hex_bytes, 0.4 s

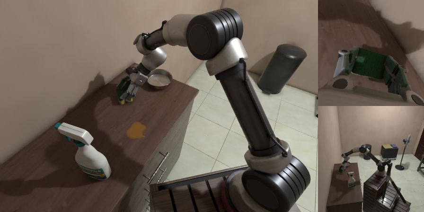R -156 618 644, -64 73 -23, -34 0 94, 73. Camera 659, 2 74 67, 100 -3 0

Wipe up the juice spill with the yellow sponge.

9137F96DF8008008005FA
